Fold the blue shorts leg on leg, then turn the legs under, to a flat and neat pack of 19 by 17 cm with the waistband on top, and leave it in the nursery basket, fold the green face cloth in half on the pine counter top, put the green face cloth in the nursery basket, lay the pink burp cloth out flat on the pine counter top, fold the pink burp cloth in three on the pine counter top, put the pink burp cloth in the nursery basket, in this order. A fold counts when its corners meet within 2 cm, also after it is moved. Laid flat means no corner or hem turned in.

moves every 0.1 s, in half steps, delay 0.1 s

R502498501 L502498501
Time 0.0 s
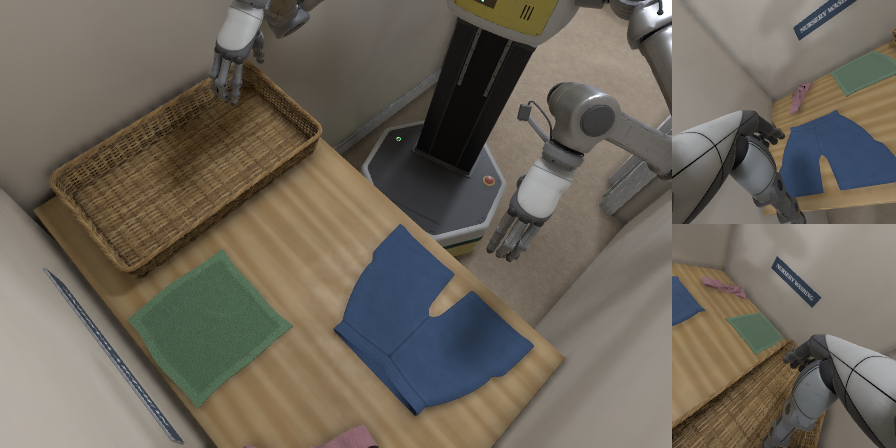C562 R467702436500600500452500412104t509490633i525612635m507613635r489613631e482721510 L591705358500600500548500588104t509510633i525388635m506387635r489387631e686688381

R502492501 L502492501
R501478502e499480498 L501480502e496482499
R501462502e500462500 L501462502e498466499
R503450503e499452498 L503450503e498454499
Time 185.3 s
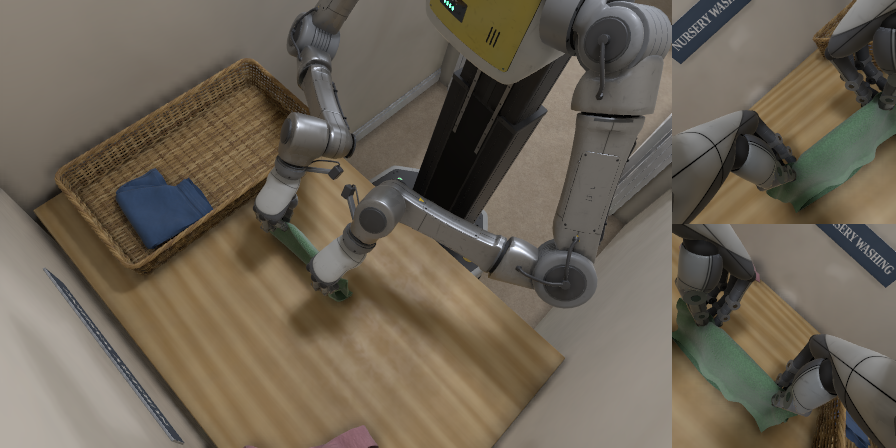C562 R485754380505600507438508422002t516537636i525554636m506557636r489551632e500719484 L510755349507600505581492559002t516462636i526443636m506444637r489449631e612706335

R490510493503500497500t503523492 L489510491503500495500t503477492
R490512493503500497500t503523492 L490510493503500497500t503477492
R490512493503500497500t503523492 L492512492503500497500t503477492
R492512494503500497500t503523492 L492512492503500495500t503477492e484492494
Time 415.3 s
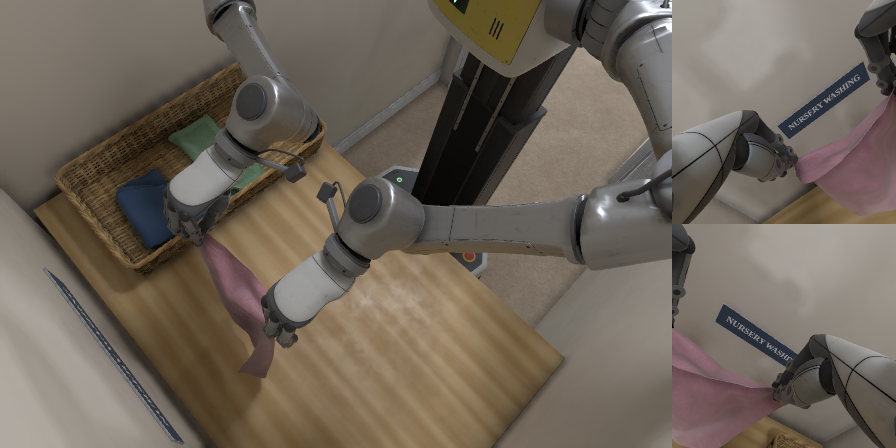C562 R457684339480597484425474439000t517545635i525555636m506553636r488552632e462648450 L490684304480596482573526564000t520445632i529442637m506452632r489449632e595598310

Rt502521492 Lt501484492
Rt502521492 Lt501484492
Rt502521492 Lt501484492
Rt502521492 Lt501484492
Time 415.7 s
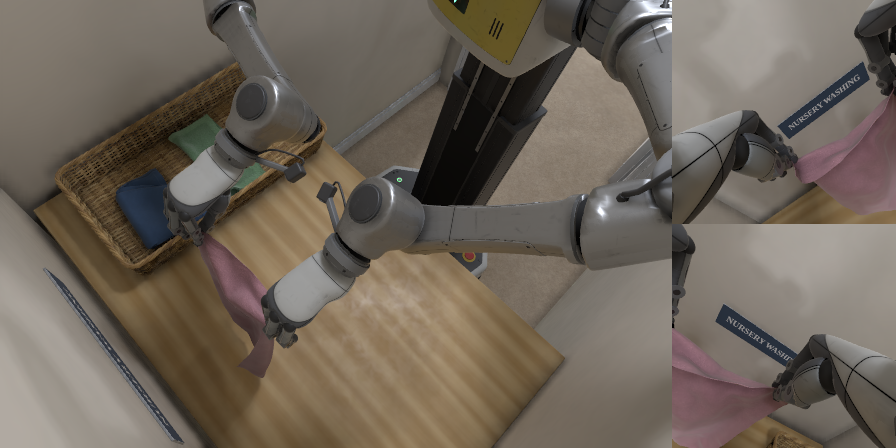C562 R457684339480597484425474439000t517545635i525555636m506553636r488552632e462648450 L490684304480596483573526564000t520445632i529442637m506452632r489449632e595598310

Rt502521492 Lt501484492
R497500503t502521492 L499500502t501484492
R492502500498498501500t502521492 L497508497t501484492
R487506497498496501500t502521492 L494516493t501484492
R485510498500496500500t502521492 L494522493502502499500t501484492
R485512500500496500500t502521492e498496501 L495524495t501484492
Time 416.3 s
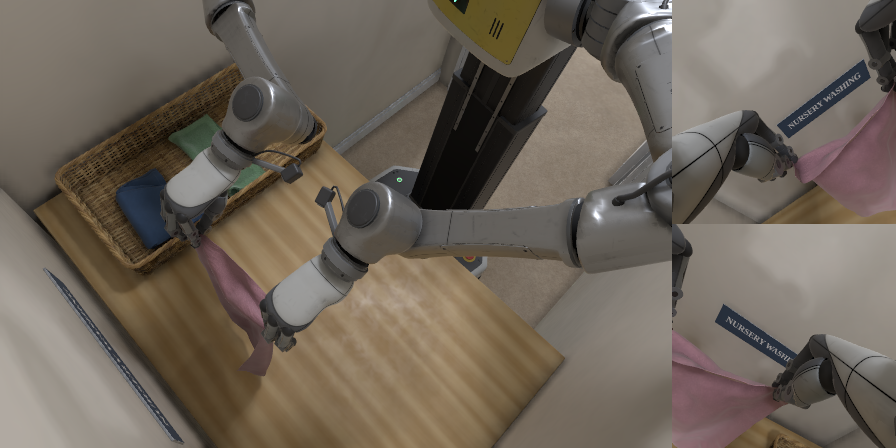C562 R455685338480596483426474439000t517544635i525555636m506553636r488552632e462648450 L490686303481597483573526564000t520445632i529442637m506452632r489449632e594600309

R492514502500496500500t502521492e500502500 L496526495499500498500t501484492
R502514506t502521492e501510504 L497526497t501484492
R509518510500498500500t502521492 L498526499500500500500t501484492
R513520515t502521492 L501530502t501484492
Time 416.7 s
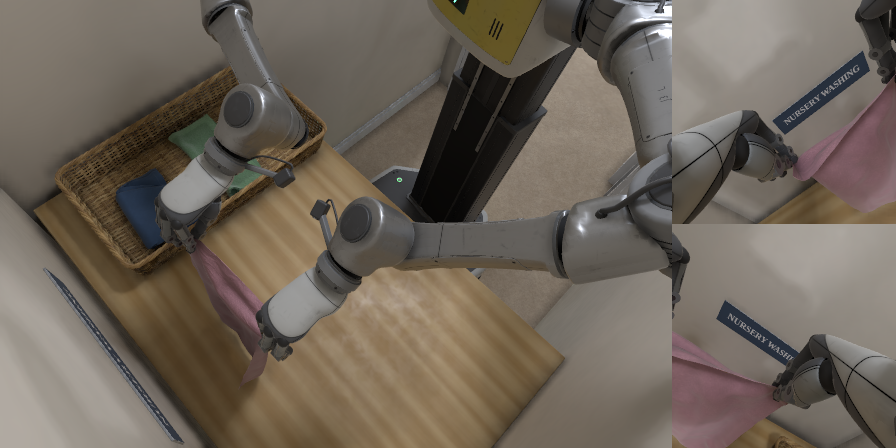C562 R453688338480597483427474437000t517544635i525554636m506553636r488552632e462649451 L488692301482597483573525563000t520445632i529442637m506452632r489449632e592604309

R517522518500498500500t502521492 L503528503t501484492
R518522520t502521492 L506530507t501484492e487520499
R519522522500498500500t502521492 L512528513t501484492
R518522520t502521492 L518530520t501484492
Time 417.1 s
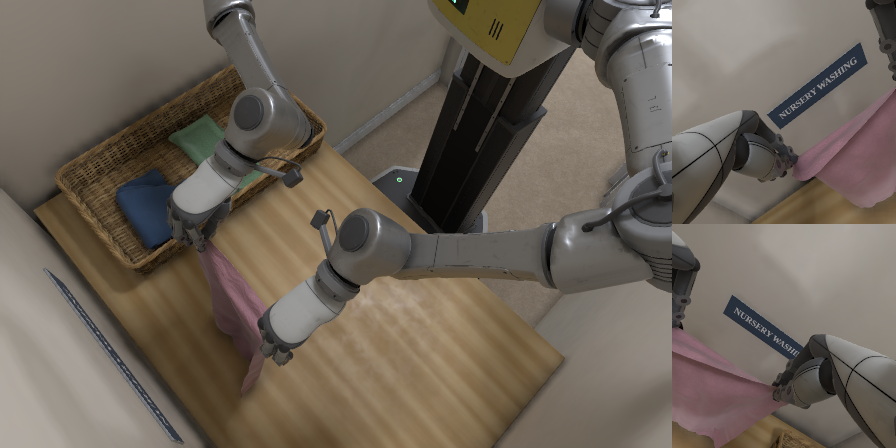C562 R456694341481597483428474436000t517544635i525554636m506553636r488552632e461653453 L489699301481597484573525563000t520445632i529442637m506452632r489449632e591608308

R518522520t502521492 L523530523t501484492
R520522519500498500500t502521492 L523528525t501484492
R520522519t502521492 L523528525t501484492
R520522519t502521492e501512510 L521526523t501484492
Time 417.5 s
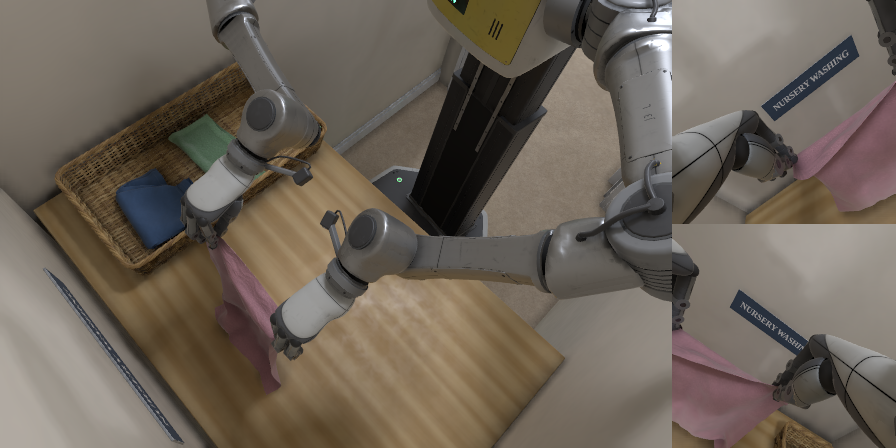C562 R460698344481597482429474435000t517544635i525554636m506553636r488552632e461657456 L493705305481597483573525563000t520445632i529442637m506452632r489449632e592613307

R519522522500498500500t502521492e500510508 L521526523t501484492
R519520522t502521492 L521526523t501484492
R519520522t502521492 L523526523t501484492
R518520520t502521492 L523524523t501484492e498514499
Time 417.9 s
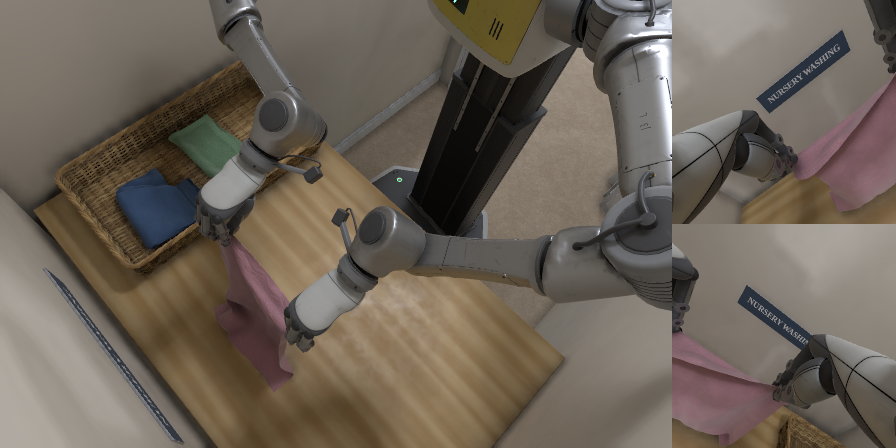C562 R464703348481596482429474434000t517544635i525554636m506553636r488552632e461660459 L497712309481597483573525563000t520445632i529442637m506452632r489449632e593618306

R518518520500498500500t502521492 L523524523t501484492
R518516520t502521492 L521522523t501484492
R518516520t502521492 L521522523t501484492
R517514518498500501500t502521492 L521520523t501484492
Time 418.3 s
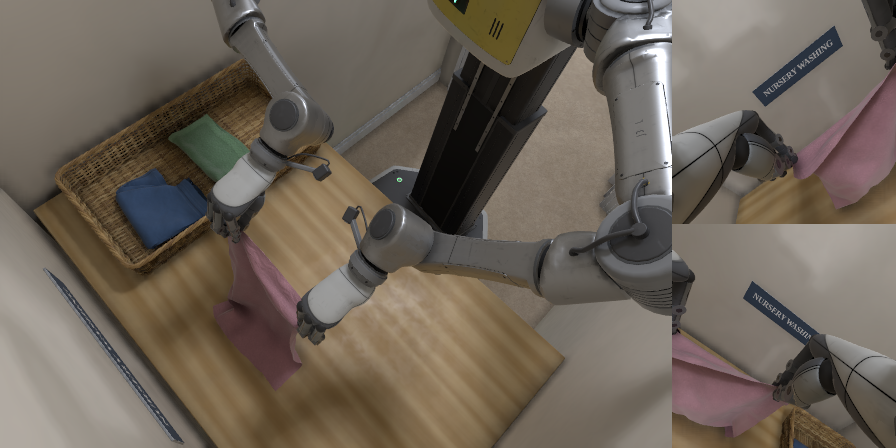C562 R468708352481596482430474434000t517544635i525554636m506553636r488552632e462663461 L502717314481597483573525563000t520445632i529442637m506452632r489449632e593621306

R517514518t502521492 L520516521t501484492
R517514518t502521492 L520516519t501484492
R515512517500498500500t502521492 L517514518t501484492
R513510515t502521492e499502504 L516512519t501484492
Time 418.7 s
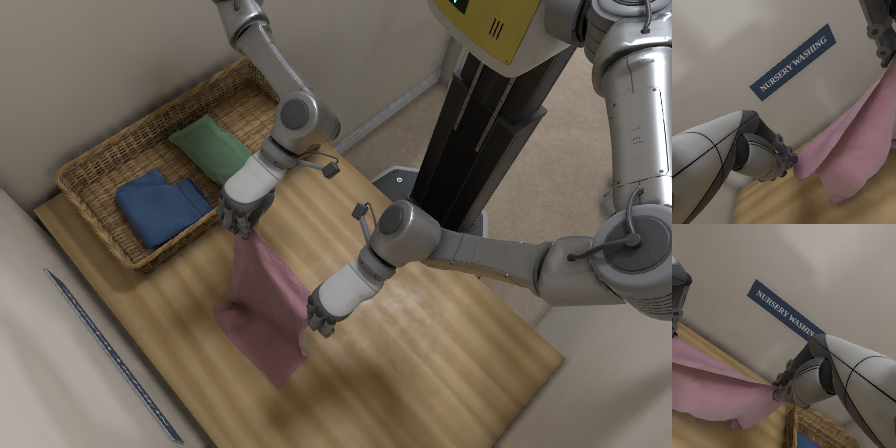C562 R471711355481596481430473434000t517544635i525554636m506553636r488552632e462667464 L506721318481597483573525563000t520445632i529442637m506452632r489449632e594625306

R512508513t502521492 L513510517t501484492
R510506512t502521492 L512506513t501484492e494504500
Rt502521492 Lt501484492
Rt502521492 Lt501484492
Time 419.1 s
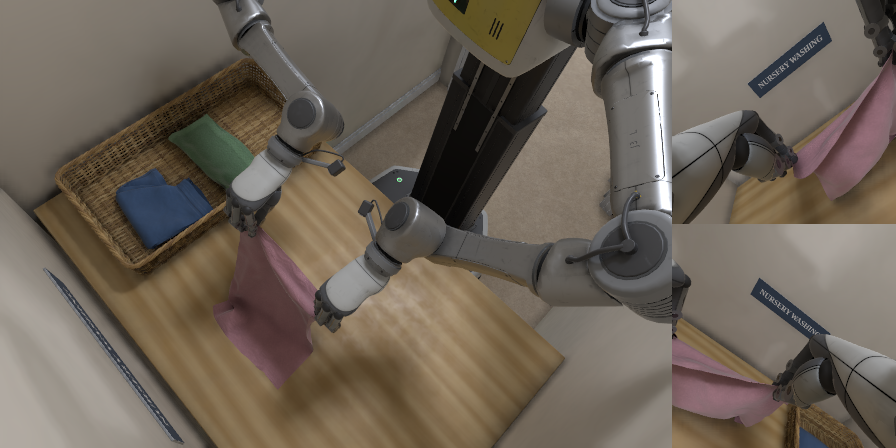C562 R474713357481596481430473434000t517544635i525554636m506553636r488552632e462668465 L509724320481597484573525563000t520445632i529442637m506452632r489449632e595627305

Rt502521492 L501500502t501484492
Rt502521492 Lt501484492
Rt502521492 Lt501484492
Rt502521492 Lt501484492
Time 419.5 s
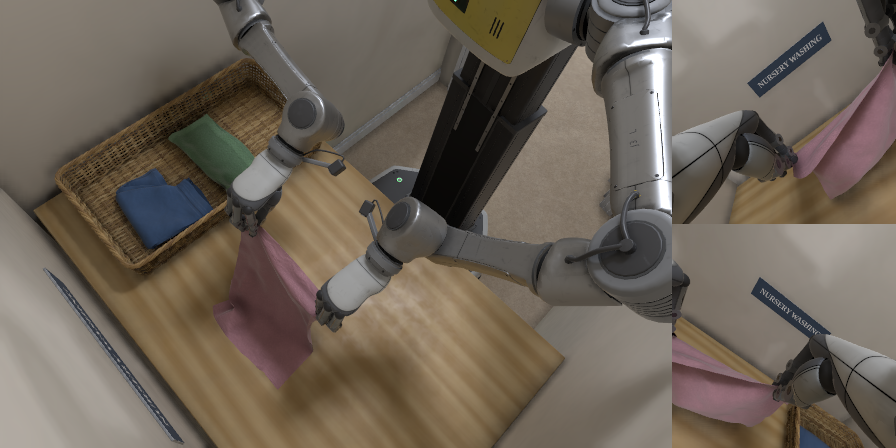C562 R474714358481596481430473433000t517544635i525554636m506553636r488552632e462668465 L509724321481597484573525563000t520445632i529442637m506452632r489449632e594627306

Rt502521492 Lt501484492
Rt502521492 Lt501484492
Rt502521492 Lt501484492
R501498502499500502500t502521492 Lt501484492
Rt502521492 Lt501484492
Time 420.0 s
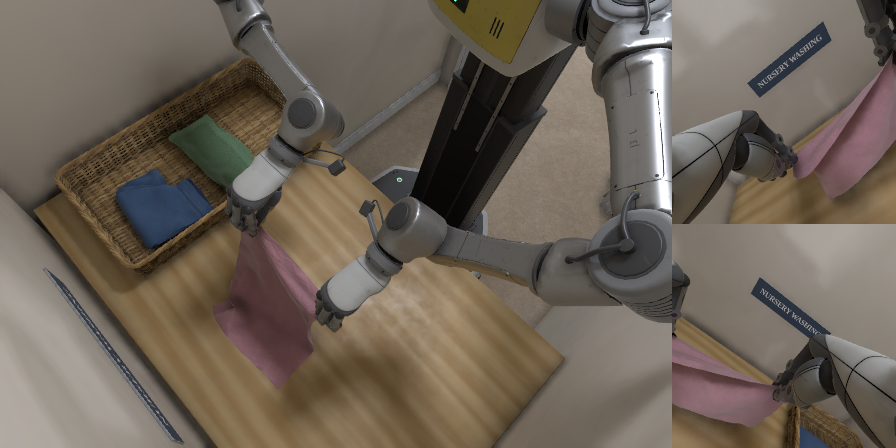C562 R474713358481596481430473434000t517544635i525554636m506553636r488552632e462668465 L509724321481597484573525563000t520445632i529442637m506452632r489449632e595627306

R503498503500500500500t502521492 Lt501484492
Rt502521492 Lt501484492
Rt502521492 Lt501484492
Rt502521492 Lt501484492
Rt502521492 Lt501484492
R504502507t502521492 L504500507t501484492
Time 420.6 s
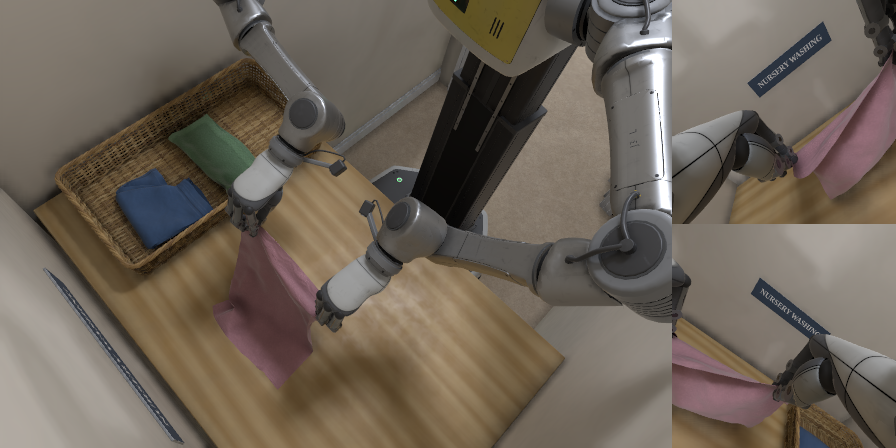C562 R474713358480596481431472434000t517544635i525554636m506553636r488552632e463668465 L509724321481597484573525563000t520445632i529442637m506452632r489449632e595627306

R513506515t502521492 L510504512t501484492
R519510522t502521492 L515508517t501484492
R521512523499500502500t502521492 L518512520t501484492
R525516524t502521492 L519512522t501484492
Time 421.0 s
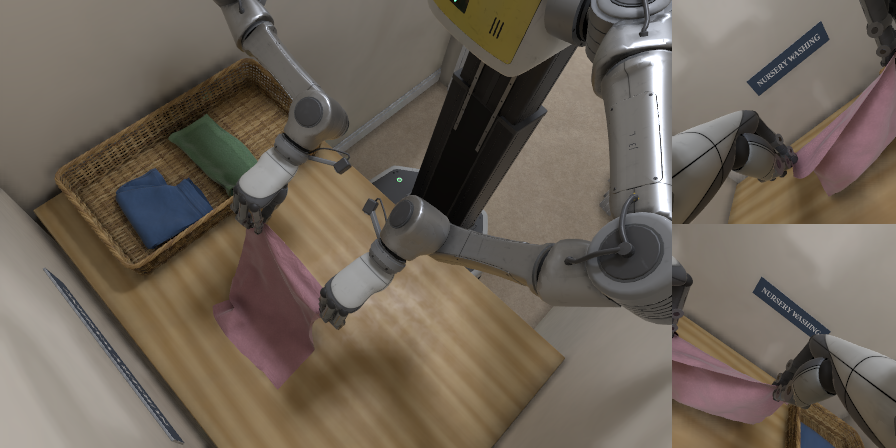C562 R477715360480596481431472434000t517544635i525554636m506553636r488552632e463669466 L511726323481597484573525563000t520445632i529442637m506452632r489449632e595628305

R526518526t502521492 L520514521t501484492e496514501
R528518527498500501500t502521492e503518512 L523516523t501484492e494516502
R529522531t502521492e506518513 L523518525t501484492e504526501
R529522531499500502500t502521492e508520514 L523518525t501484492e516540500
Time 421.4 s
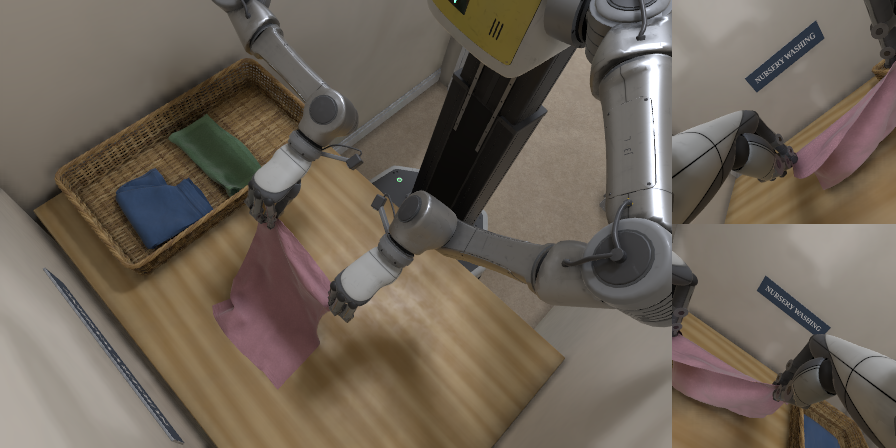C562 R482719365479596479431470434000t517544635i525554636m506553636r488552632e464674469 L516729327481597484573525563000t520445632i529442637m506452632r489449632e595632305

R532524533t502521492e510522514 L526520526t501484492e516542500
R534526532499500502500t502521492e510524514 L528520525498500501500t501484492e509534502
R534526532t502521492e512526513 L526522528t501484492e501530504
R534530534498500501500t502521492e513528515 L526524528t501484492e499528504
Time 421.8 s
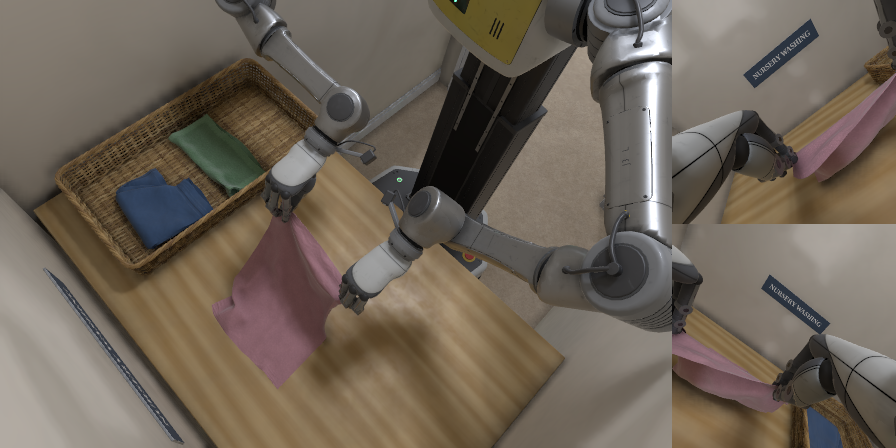C562 R489725372477595478431469434000t517544635i525554636m506553636r488552632e466679472 L521734332481597483573526563000t520445632i529442637m506452632r489449632e599639305

R534530534498500501500t502521492e515526517 L526524528501500502500t501484492e499528504
R534530534499500502500t502521492e515528517 L529524529t501484492
R534532534499500502500t502521492e517528516 L529524529t501484492
R534534534499500502500t502521492e517528516 L528526527498500501500t501484492
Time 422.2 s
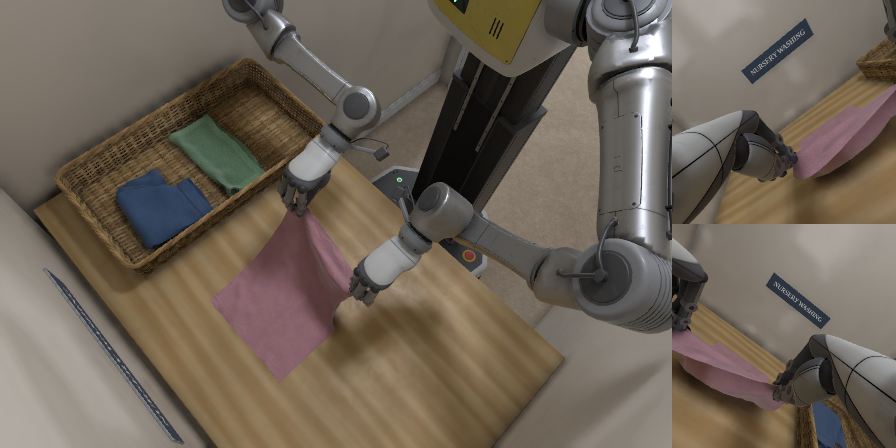C562 R496731379476594477432467435000t517544635i525554636m506553636r488552632e469685475 L527739337480597483573526563000t520445632i529442637m506452632r489449632e599645306

R534534534497500503500t502521492e517528516 L527526530t501484492e507540509
R534536534t502521492e519528516 L529528529t501484492e521550509
R534536534499500502500t502521492e519526517 L528528527t501484492e524548510
R534536532499500502500t502521492e519526517 L528528527499500502500t501484492e513540511
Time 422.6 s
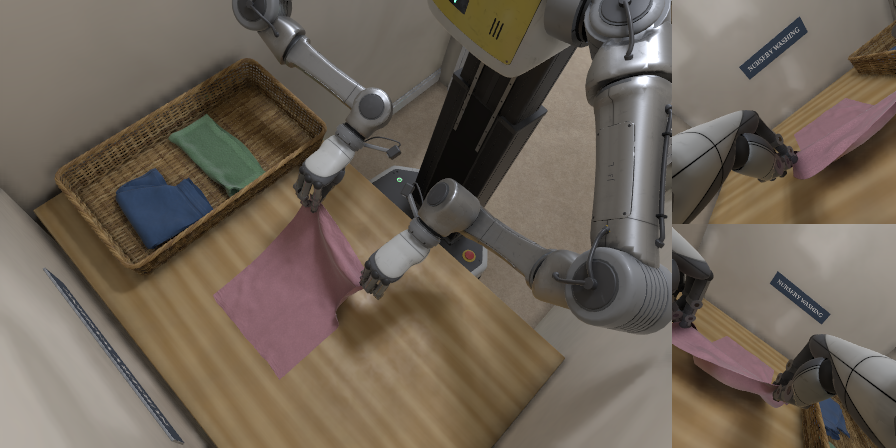C562 R503739385475594475432465436000t517544635i525554636m506553636r488552632e473691479 L532745343480596482573527563000t520445632i529442637m506452632r489449632e601654308

R532538533497500503500t502521492e519526517 L526528526t501484492
R531538531t502521492e519524516 L526528526t501484492
R529536531499500502500t502521492 L525526524t501484492
R529534529499500502500t502521492 L523528525t501484492
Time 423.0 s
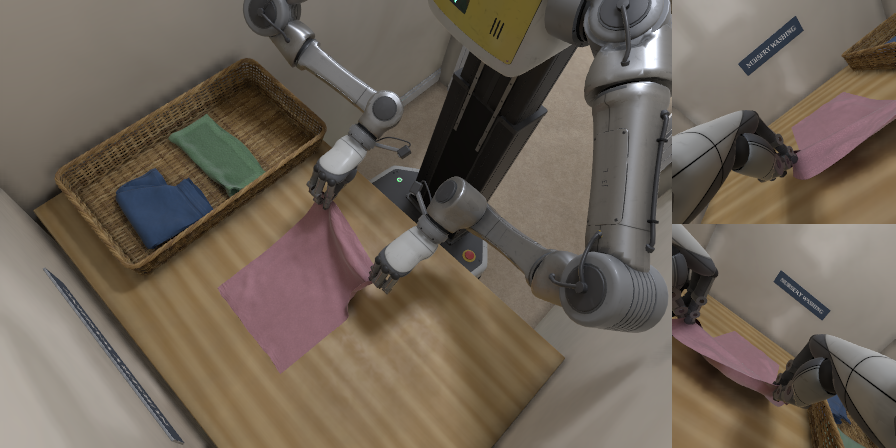C562 R509747392473593474433462436000t517544635i525554636m506553636r488552632e478697483 L538751348479596482572528563000t520445632i529442637m506452632r489449632e603662310

R528534527t502521492 L523528525t501484492
R526536526499498502500t502521492 L523526523t501484492
R523534525t502521492e515516510 L520524521t501484492
R521534523498500501500t502521492e514514506 L518524520t501484492
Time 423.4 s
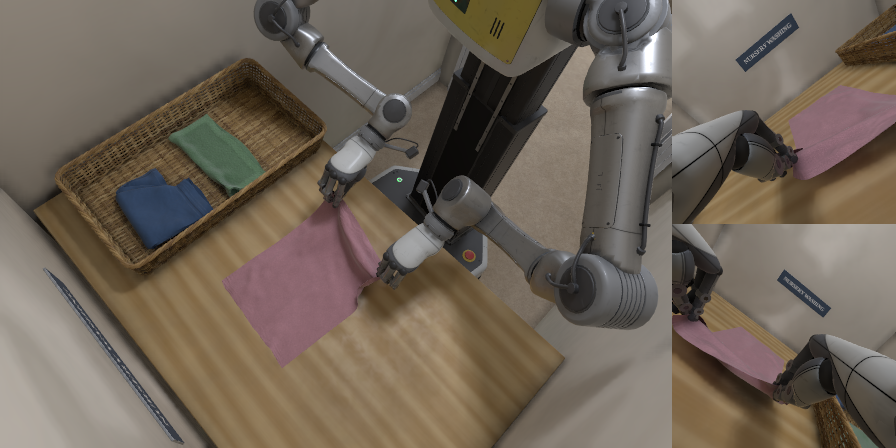C562 R515755397471592473434460436000t517544635i525554636m506553636r488551632e483702486 L543757353479596482572528563000t520445632i529442637m506452632r489449632e605669313

R520532521496500501500t502521492e516514506 L517524518t501484492e520532513
R520530519t502521492 L515524517t501484492e525532514
R519526517t502521492 L514522515t501484492
R515524517501500502500t502521492 L512518513t501484492
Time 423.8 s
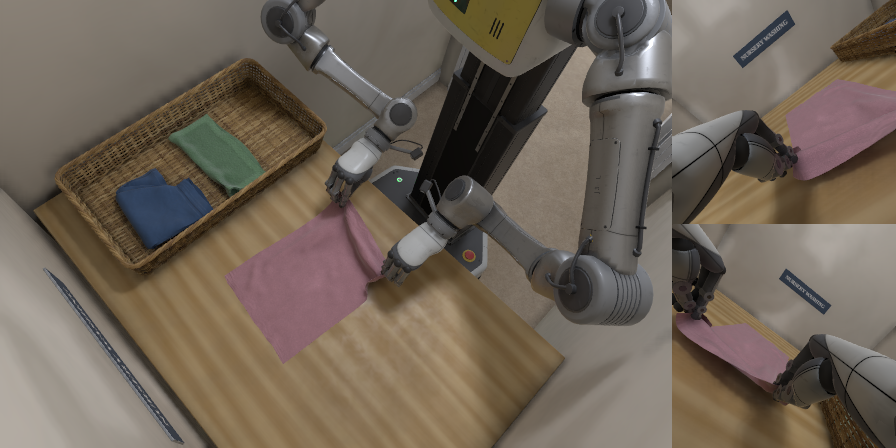C562 R519762401470591471434459437000t517544635i525554636m506553636r488551632e486705488 L546763356479596482572528563000t520445632i529442637m506452632r489449632e608675316

R513524515t502521492 L512516513t501484492
R510516512498500501500t502521492 L509512510t501484492
Rt502521492 Lt501484492
Rt502521492 Lt501484492
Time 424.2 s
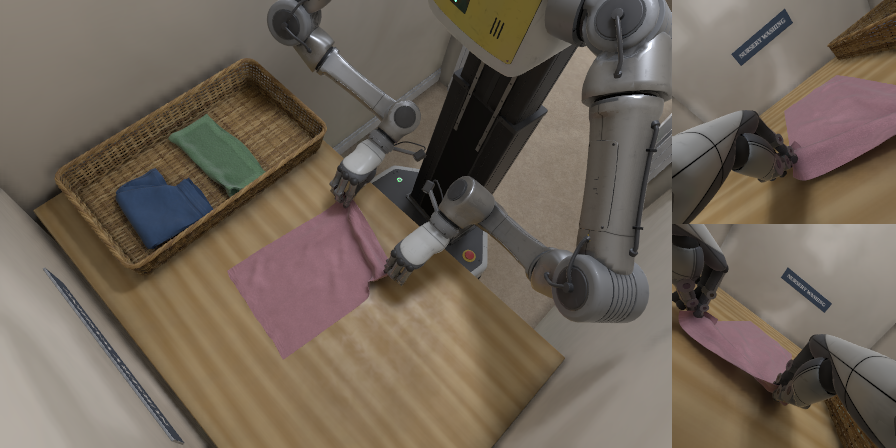C562 R522766403470591470435458437000t517544635i525554636m506553636r488551632e490708489 L548766358479596482572528563000t520445632i529442637m506452632r489449632e610679318

Rt502521492 Lt501484492
Rt502521492 Lt501484492
Rt502521492 Lt501484492
Rt502521492 Lt501484492
R499500502t502521492 Lt501484492
Rt502521492 Lt501484492
Rt502521492 Lt501484492
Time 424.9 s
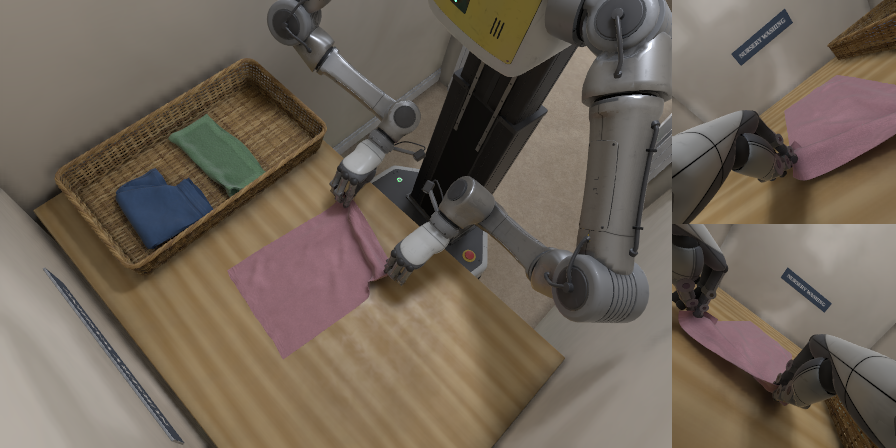C562 R521766403470591470435458437000t517544635i525554636m506553636r488551632e490708490 L548766358479596482572528563000t520445632i529442637m506452632r489449632e610679318

Rt502521492 Lt501484492
Rt502521492 Lt501484492
Rt502521492 Lt501484492
Rt502521492 L503498503500498500500t501484492
R501500502t502521492 L506498507500496500500t501484492
R502502501t502521492 L508500508500496500500t501484492
R503502503t502521492 L511500509500494500500t501484492
R503502503t502521492 L511500511499494498500t501484492
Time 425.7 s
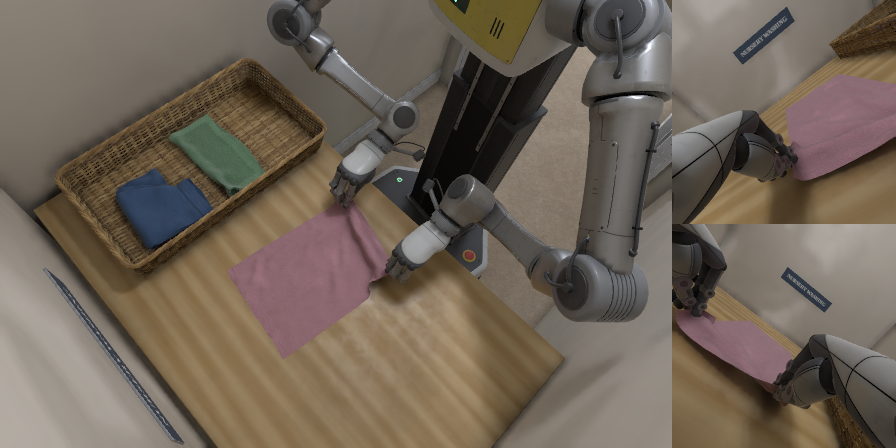C562 R521766403470591470435458437000t517544635i525554636m506553636r488551632e490708490 L549766359480596481571528565000t520445632i529442637m506452632r489449632e610680318

R501502504t502521492 L511498511499494498500t501484492
R501502504t502521492 L511500511502492499500t501484492
R501502504t502521492 L511500511502492499500t501484492
R502502501t502521492 L512500513501492498500t501484492e498510507
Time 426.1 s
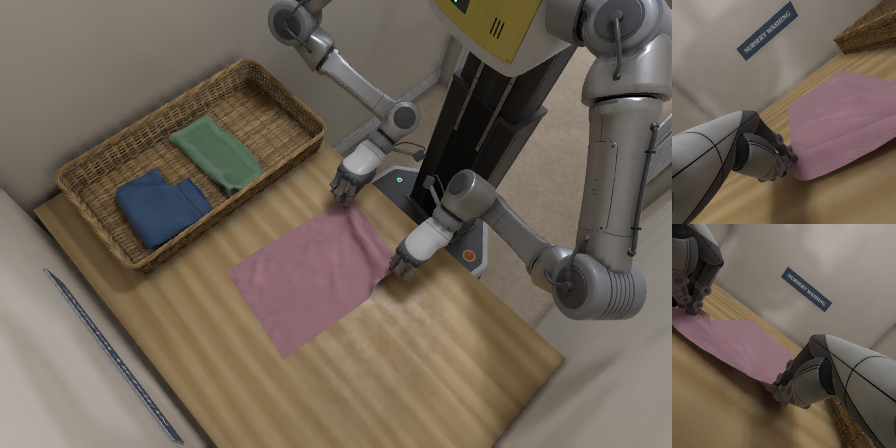C562 R521767404470591470435458437000t517544635i525554636m506553636r488551632e490708490 L551766360481596481568527568000t520445632i529442637m506452632r489449632e612683320

R502502501t502521492 L511500511499494498500t501484492e496510507
R501502504t502521492 L511502511500494500500t501484492e500510506
R501502504t502521492 L511504509500494500500t501484492
Rt502521492 L509504510501494498500t501484492
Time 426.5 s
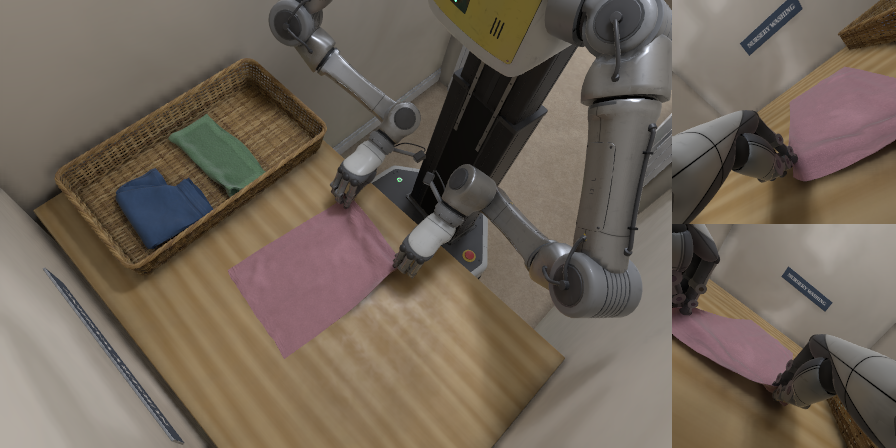C562 R522768404470591470435458437000t517544635i525554636m506553636r488551632e490708490 L554767363483597481565526572000t520445632i529442637m506452632r489449632e612685321

R502502501t502521492 L507502509t501484492
Rt502521492 L504500505500498500500t501484492
Rt502521492 Lt501484492
Rt502521492 Lt501484492
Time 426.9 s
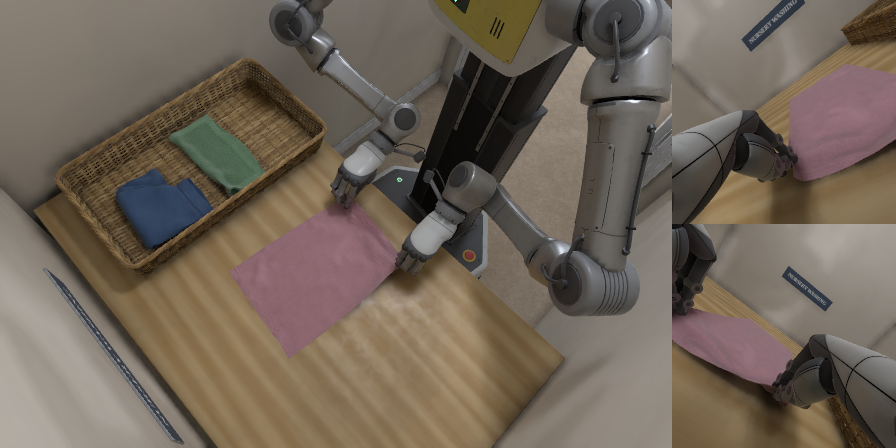C562 R522768404470591470435458437000t517544635i525554636m506553636r488551632e491709490 L555768364485597481563524574000t520445632i529442637m506452632r489449632e612687322

Rt502521492 Lt501484492
Rt502521492 Lt501484492
Rt502521492 Lt501484492e467486493
Rt502521492 Lt501484492e435476491
Rt502521492 Lt501484492e423472492
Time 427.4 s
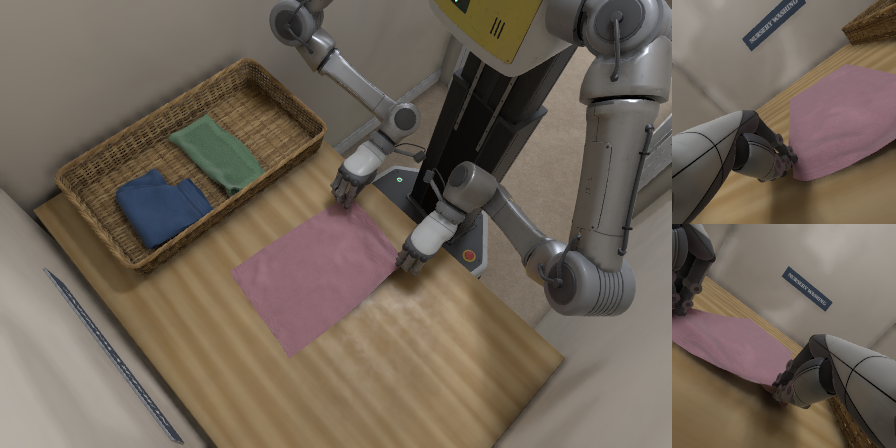C562 R522768404470591470435458437000t517544635i525554636m506553636r488551632e491709490 L555768364484597481563525574000t520445632i529442637m506452632r489449632e610686322

Rt502521492 Lt501484492e422472497
Rt502521492 Lt501484492e437476499
Rt502521492 Lt501484492
Rt502521492 Lt501484492
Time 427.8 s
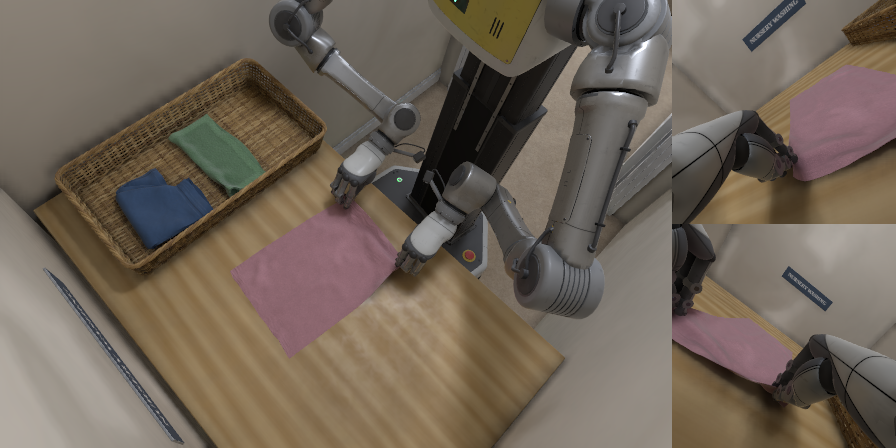C562 R522768404470591470435458437000t517544635i525554636m506553636r488551632e491709490 L555768364484597481563525574000t520445632i529442637m506452632r489449632e595681321

Rt502521492 Lt501484492
Rt502521492 Lt501484492
R501498502t502521492 Lt501484492
Rt502517493i498492497m500496497r500502500 Lt500488493i493517493m500499500r500497500
Rt500502497i500507501m501508499r500512501 Lt498505500i495504498m501487503r500492500
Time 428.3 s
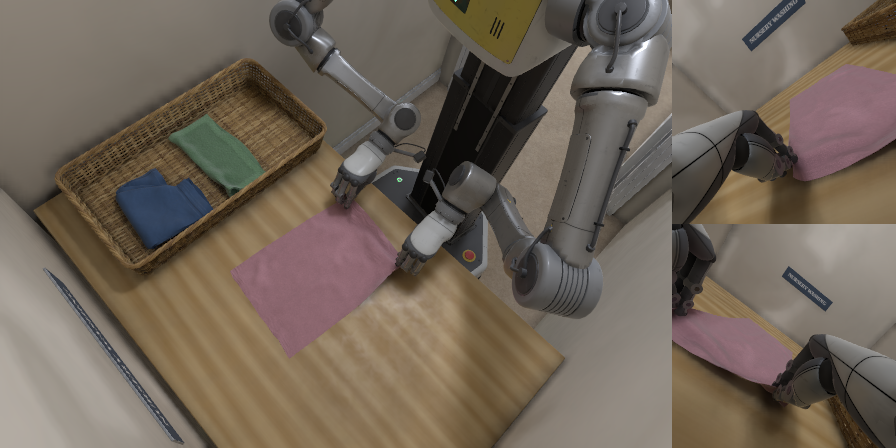C562 R522768404470591470435458437000t517544635i525554636m506553636r488552632e491709490 L555768364484597481563524574000t520445632i529442637m506452632r489449632e594680321

Rt497485499i500518501m500518500r500525502 Lt495524502i497486500m501473505r500482501
Rt497480499i501521500m500521500r501518500 Lt495532503i496480499m501472503r500479500
Rt497480500i500518499 Lt494533503i497481498m500482501r500485500
Rt498490500i500510499m500510500r500506498 Lt498514501i498490499r500490499
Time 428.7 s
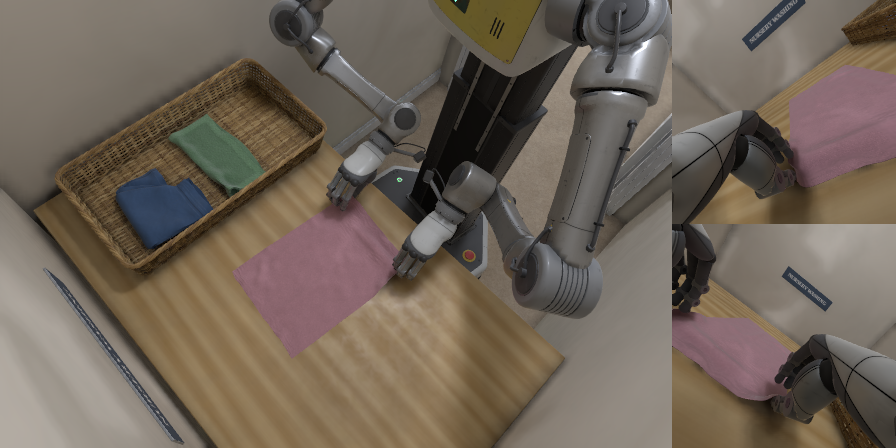C562 R522768404470591470435458437026t515529634i525571636m507572636r489573632e491709490 L555768364484597481563525574027t515470634i526427636m507426636r489429632e594680321

Rt500497500m500505500 Lt500503500i500497500m500498500r500494499
Lt500498500m500499500
Rr500502500 Li500501500r500499500
hold
hold
